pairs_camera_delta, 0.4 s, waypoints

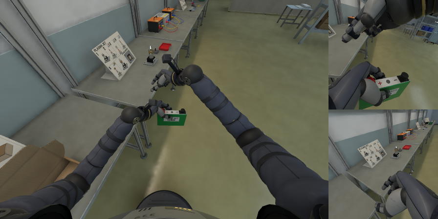R -53 -115 584, -71 46 53, -2 -77 64, 22, tips 16 21 124, 15 72 125, 6 44 74, -10 40 66, -22 39 60. L 31 24 618, 74 45 50, -3 77 -64, 21, tips 15 -28 124, 21 -64 125, 5 -64 125, -13 -63 121, -28 -62 109. Base. Head 0 50. Camera 1502, 0 -64 -77

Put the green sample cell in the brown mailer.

R: position x=+0 y=+1 z=-1 rotation rx=+0.1 ry=+0.0 rz=+0.0 thumb thumb_x=+0 thumb_y=+0 thumb_z=+0 index index_x=+0 index_y=+0 index_z=+0 middle middle_x=+0 middle_y=+0 middle_z=+0 ring ring_x=+0 ring_y=+0 ring_z=+0 little little_x=+0 little_y=+0 little_z=+0 | L: position x=-2 y=-1 z=-2 rotation rx=+0.1 ry=+0.0 rz=-0.1 grip=-15 thumb thumb_x=+2 thumb_y=-38 thumb_z=-17 index index_x=-1 index_y=+22 index_z=-9 middle middle_x=+0 middle_y=+11 middle_z=-4 ring ring_x=+1 ring_y=+5 ring_z=-1 little little_x=+1 little_y=+3 little_z=-1 | base forward=+0 left=+0 turn_left=+13.5
